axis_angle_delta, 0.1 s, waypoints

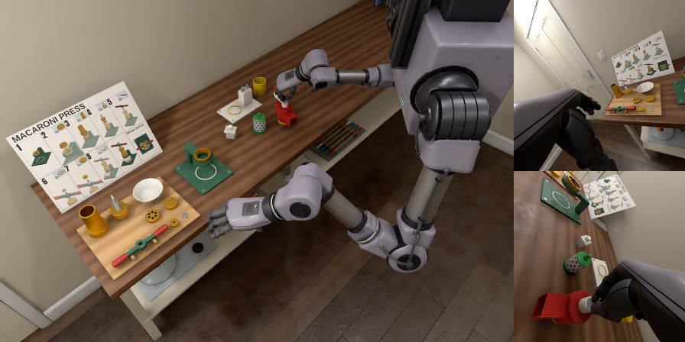R 374 -405 937, 3 -30 -95, 100 8 0, 0, tips 15 41 125, 21 54 125, 5 52 126, -11 40 66, -27 38 59. L 471 297 1083, 28 -8 -96, -96 -2 -28, 96, tips 15 12 123, 26 -105 124, 5 -106 125, -16 -106 122, -40 -102 103. Base. Camera 350 791 1854, 8 -65 -75, -100 -9 -3

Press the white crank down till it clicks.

right position: 0.0 0.0 -0.8; rotation: -0.72 0.04 -0.70 1.0; gripper: 0.0; thumb: 0.0 0.8 -0.2; index: 0.0 -0.4 -0.1; middle: 0.0 -0.3 -0.2; ring: 0.0 0.0 0.0; little: 0.0 0.0 -0.1
left position: 0.0 0.0 0.0; rotation: -0.05 -0.04 1.00 0.6
base: 0.0 0.0 0.0
